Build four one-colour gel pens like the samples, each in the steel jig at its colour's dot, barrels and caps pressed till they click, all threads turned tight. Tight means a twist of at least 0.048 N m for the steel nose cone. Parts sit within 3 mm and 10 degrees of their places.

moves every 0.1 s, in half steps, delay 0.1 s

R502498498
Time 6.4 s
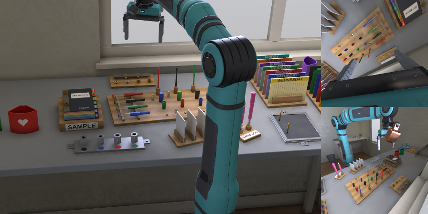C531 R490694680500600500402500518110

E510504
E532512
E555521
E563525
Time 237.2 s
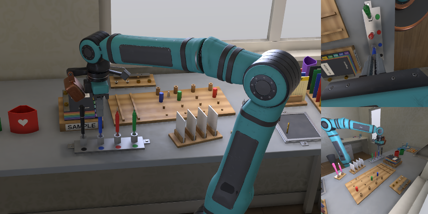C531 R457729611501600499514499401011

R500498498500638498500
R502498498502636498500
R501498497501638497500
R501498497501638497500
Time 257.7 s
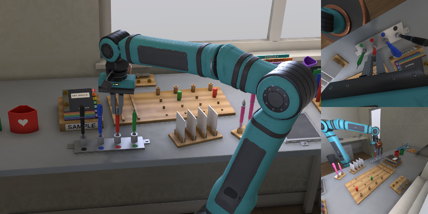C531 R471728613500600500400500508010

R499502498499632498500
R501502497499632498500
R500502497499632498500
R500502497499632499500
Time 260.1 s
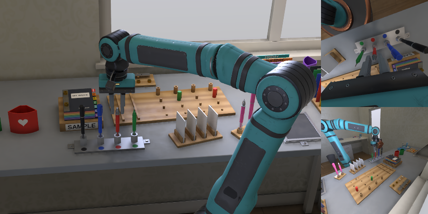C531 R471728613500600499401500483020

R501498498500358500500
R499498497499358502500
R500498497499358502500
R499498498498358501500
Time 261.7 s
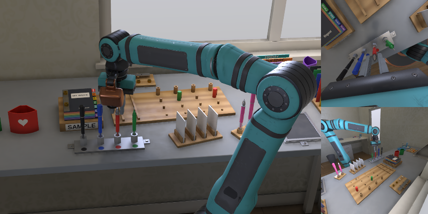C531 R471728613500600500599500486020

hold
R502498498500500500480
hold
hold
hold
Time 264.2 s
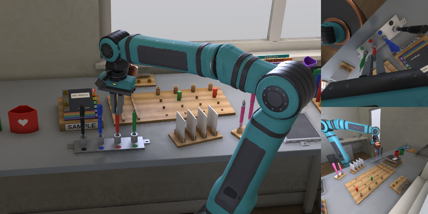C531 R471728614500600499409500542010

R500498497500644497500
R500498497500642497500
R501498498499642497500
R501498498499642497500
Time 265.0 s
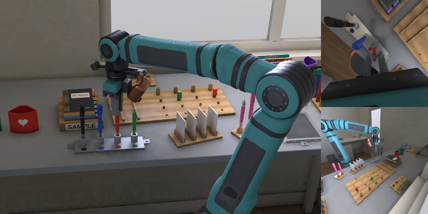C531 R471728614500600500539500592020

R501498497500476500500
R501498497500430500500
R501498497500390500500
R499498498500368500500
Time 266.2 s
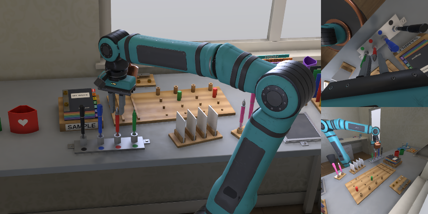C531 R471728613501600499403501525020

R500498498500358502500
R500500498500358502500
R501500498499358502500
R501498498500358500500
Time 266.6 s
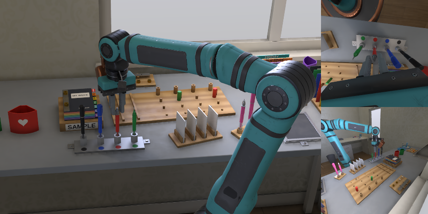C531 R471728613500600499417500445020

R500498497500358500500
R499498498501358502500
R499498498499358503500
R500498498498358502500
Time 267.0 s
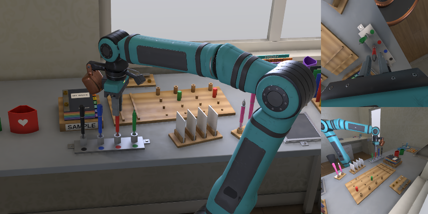C531 R471728613501600500485500401020

R500498498498358500500
R501498498500358500500
R501498498500358500500
R501498498499358502500
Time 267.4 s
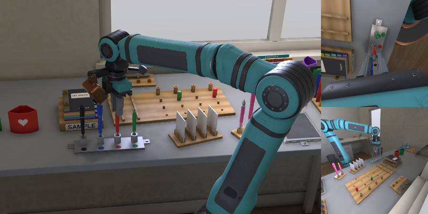C531 R471728613500600499563499422020

R502498499498382501500
R499498498500426500500
hold
hold
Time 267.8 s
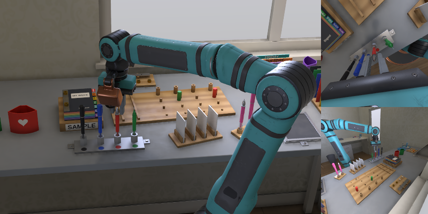C531 R471728613500600499598500481020

hold
hold
R502500498500500500480
hold
hold
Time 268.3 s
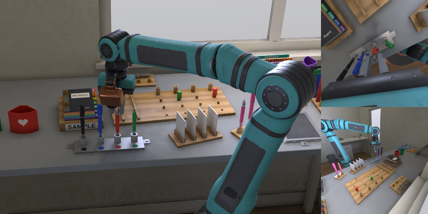C531 R471728613501600500599499485020

R500498498
R500498498500508500500
R500498498500546500500
R500498498500590500500
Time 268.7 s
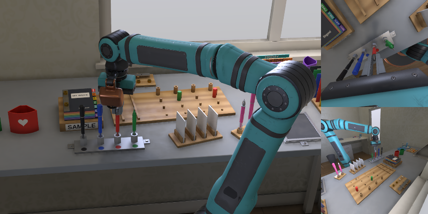C531 R471728613501600499599499484010

R500498498500624500500
R501498497502638499500
R501498497502642499500
R501498499501642499500
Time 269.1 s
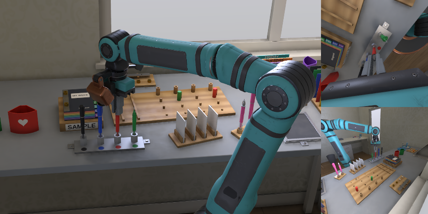C531 R471728613500600499572499430010

R501498498501642498500
R501498498501642498500
R500498498500642498500
R500498498502642498500
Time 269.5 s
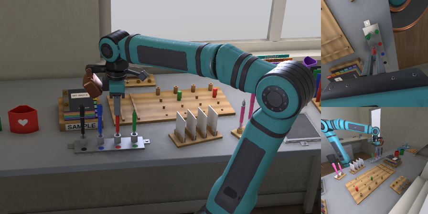C531 R471728613500600499497499400010

R501498498501642498500
R501498497502642499500
R500498497502642499500
R500498497501642498500
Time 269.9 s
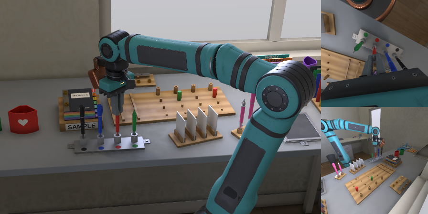C531 R471728614500600499424500435010

R501498498501642498500
R501498498501642498500
R500498498500644498500
R502498498500644498500
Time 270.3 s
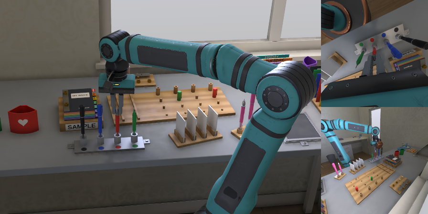C531 R471728613500600500401500512010

R501498497499642498500
R501498497499642498500
R500498497500642497500
R501498498500642497500
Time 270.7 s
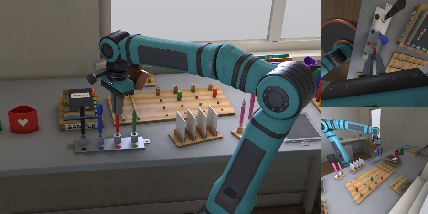C531 R471728613500600499443500582010

R501498498499642497500
R500498498500634498510
R500498498500596498500
R500498498500552500500
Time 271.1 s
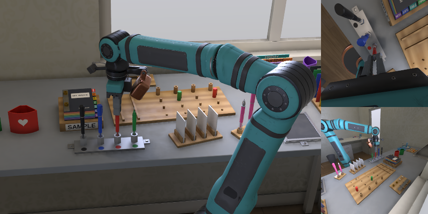C531 R471728614500600500521500598020

hold
R501498497500498500500
R501498497500454500500
R501500497500408500500
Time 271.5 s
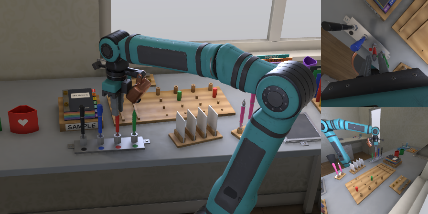C531 R471728614500600500542500591020

R499500498500376500500
R500498498500362500500
R500498498500358500500
R500498498500358502500
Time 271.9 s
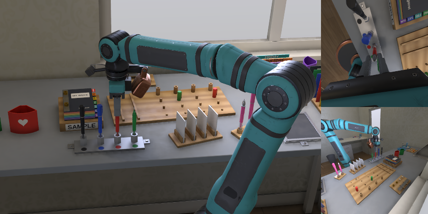C531 R471728613500600499483501599020

R501498498499358502500
R501498498499358502500
R500498497500358500500
R501498497501358502500
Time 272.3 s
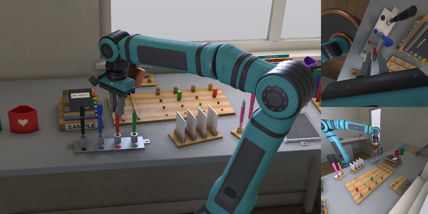C531 R471728614500600499415501553020

R501498497501358502500
R502498498500356502500
R500498498500356502500
R499498498499358502500
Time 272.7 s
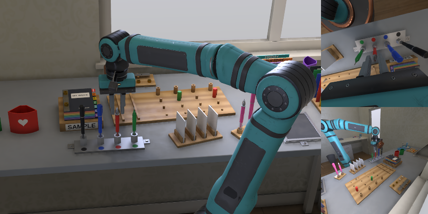C531 R471728613500600499404500473020

R499498497499358502500
R500498497500358500500
R502500499500358500500
R502500499500358500500
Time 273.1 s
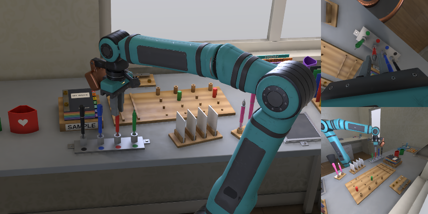C531 R471728613500600499455500411020

R499498498499358502500
R500498498498358502500
R500498498500358502500
R501498498500358500500
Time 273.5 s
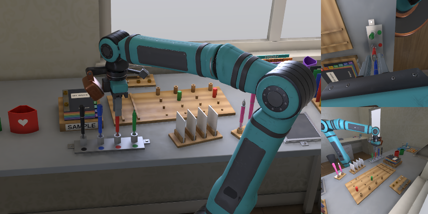C531 R471728613500600499536499407020

R499498497500358500500
R499498499500364500500
R499498498500404500500
R499498498500448500500
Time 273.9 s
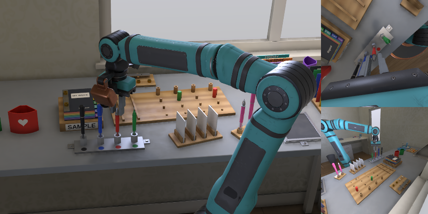C531 R471728613500600500593500463020

hold
hold
hold
hold
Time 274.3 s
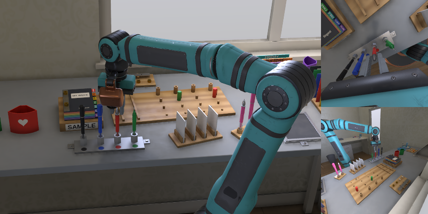C531 R471728613500600500599500485020

R502498498500500500480
hold
hold
hold
R500498498500526500500
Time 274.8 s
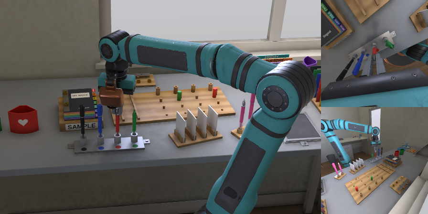C531 R471728613500600499599500485010

R500500498500570500500
R500500498500610500500
R499500498500632500500
R501500497502640499500
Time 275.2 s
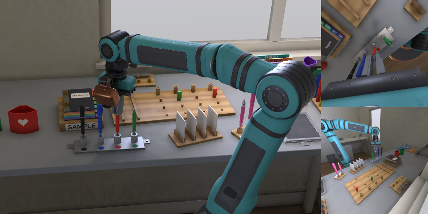C531 R471728613500600499589499455010

R502500499502642499500
R501500498501642498500
R501500498501642498500
R501500498501642498500
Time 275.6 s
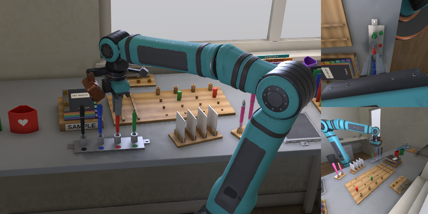C531 R471728613500600499528499404010

R500500498500642498500
R500500498500642498500
R501500497501642497500
R501500497502642499500
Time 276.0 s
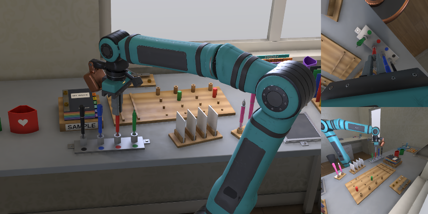C531 R471728613500600499457499410010

R500500497501642499500
R501500498501642498500
R501500498501642498500
R500498498500642498500
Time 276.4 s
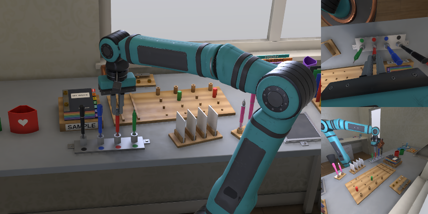C531 R471728613500600499402500481010

R500498498500642498500
R501500498500642498500
R501500497499642498500
R500500497500644497500
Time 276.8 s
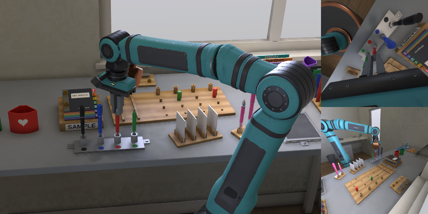C531 R471729613500600500420500560010

R500498497500644497500
R501498498499642497500
R501498498499642498500
R500498498500618500510
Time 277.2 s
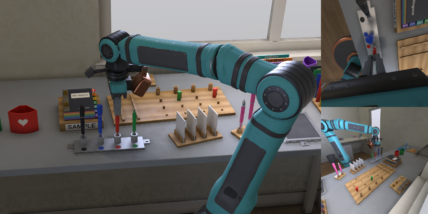C531 R471729613500600500491500600010

R500498498500574500500
hold
hold
R501500497500476500500
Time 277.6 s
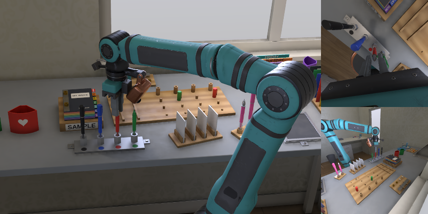C531 R471729613500600500542500591020

R501500497500430500500
R501498497500390500500
R499498498500368500500
R500498498500360500500
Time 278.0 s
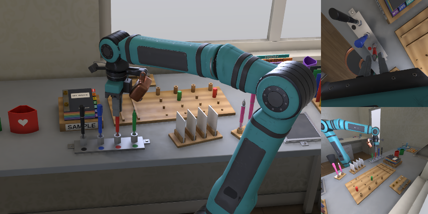C531 R471729613500600499513501599020

R500498498500358500500
R501498498499358502500
R501498498499358502500
R500498497499358502500
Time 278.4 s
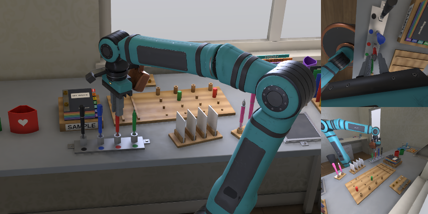C531 R471729613500600499436501577020

R500498497501358502500
R499498498501356502500
R501498498500356502500
R500498498500358502500
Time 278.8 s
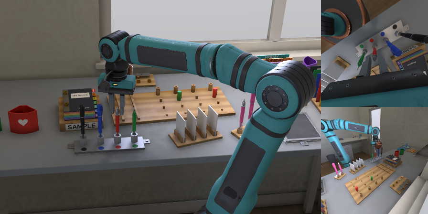C531 R471729613500600499400500504020

R500498498500358502500
R501498498499358502500
R501500498500358500500
R500500497500358500500
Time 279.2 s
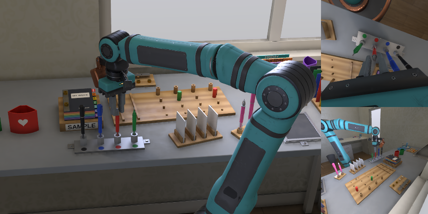C531 R471729613500600499430500429020

R499498498501358502500
R499498498499358503500
R500498498498358502500
R500498498500358500500
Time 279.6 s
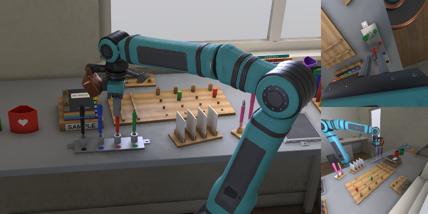C531 R471729613500600500506500400020

R501498498500358500500
R501498498500358500500
R501498498499358502500
R502498499498382501500
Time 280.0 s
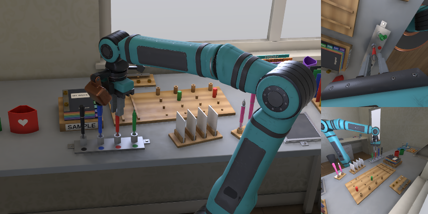C531 R471729613500600500578499437020

R499498498500426500500
hold
hold
hold
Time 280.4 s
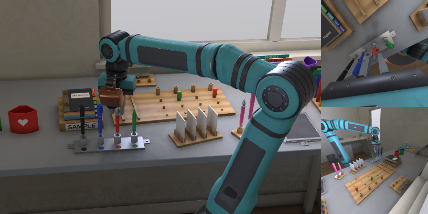C531 R471729613500600499599500485020

hold
R502498498500500500480
hold
hold
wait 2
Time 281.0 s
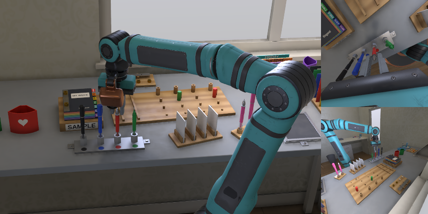C531 R471729613500600499599500485020

hold
R500500498500508500500
R500500498500546500500
R500500498500590500500
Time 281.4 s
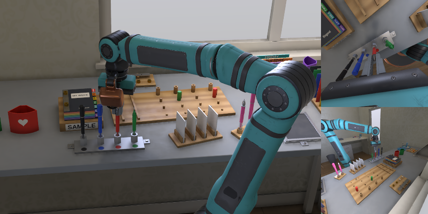C531 R471729613500600499599500484010

R500500498500624500500
R499500498502638499500
R501500497502642499500
R500500497501642499500
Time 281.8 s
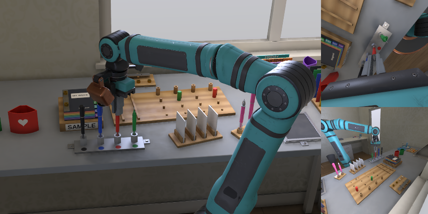C531 R471729613500600499572499431010

R501500498501642498500
R501500498501642498500
R500500498500642498500
R500500498500642498500
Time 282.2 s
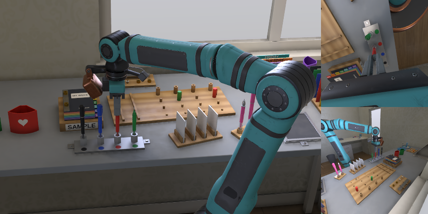C531 R471729613500600499497499400010

R501500498501642498500
R501500497502642499500
R500500497502642499500
R501500498501642498500
